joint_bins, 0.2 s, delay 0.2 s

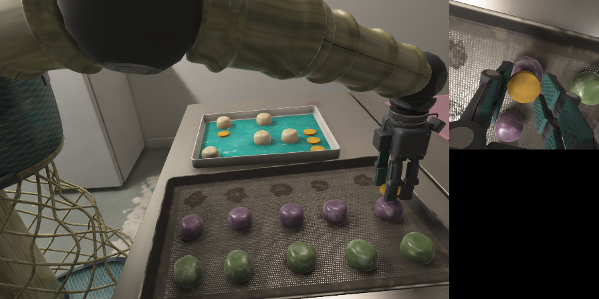R joints 101 50 55 71 107 67 -143, 866 -511 82, 0 1 -100, -36 -93 -1, 39. Torso joints 689. Base. Camera 407 -894 496, 23 84 -49, 94 -32 -11

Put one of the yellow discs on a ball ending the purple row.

126 128 128 127 128 127 127 82 128 128 128 128
